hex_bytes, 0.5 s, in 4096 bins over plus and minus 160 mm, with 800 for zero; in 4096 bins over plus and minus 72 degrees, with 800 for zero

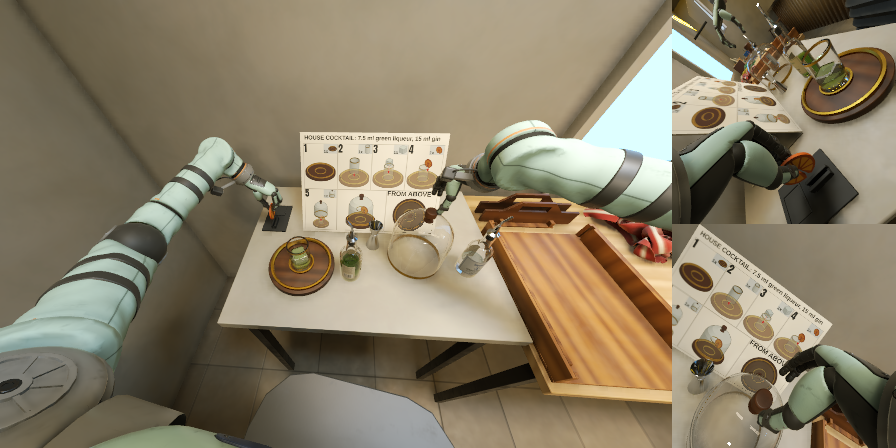R 224 343 374, -18 98 3, 17 0 98, 50, tips 13 8 104, 17 70 105, 3 70 105. L -211 482 505, 0 100 5, -100 0 4, 0, tips 13 -33 104, 17 -45 105, 3 -45 105. Base. Head 13 43. Camera 565, -1 74 67, 100 2 0

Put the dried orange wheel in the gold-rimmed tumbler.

80080080080080080060E8008008008008008008008008009CB5EC51A7E97FB600FFF800800800800800800800800800800800800800800
